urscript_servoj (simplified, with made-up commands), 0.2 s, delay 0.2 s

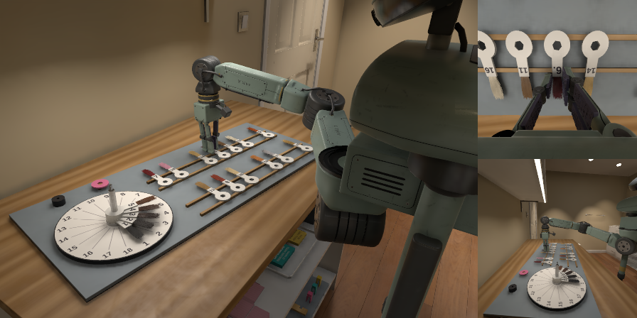R joints 67 101 -83 76 -79 103 -160, 735 -279 35, -7 1 -100, 16 99 0, 18. Torso joints 575. Base. Camera 120 564 518, 46 -76 -45, -85 -53 3
servoj([1.1638, 1.7682, -1.4553, 1.3187, -1.3859, 1.7991, -2.7942])
rq_move(217)
set_torso([0.575])
set_base([0.000, 0.000, 0.0000])

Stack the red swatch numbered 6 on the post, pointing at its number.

servoj([1.1455, 1.8408, -1.4048, 1.3188, -1.3132, 1.8586, -2.6339])
rq_move(218)
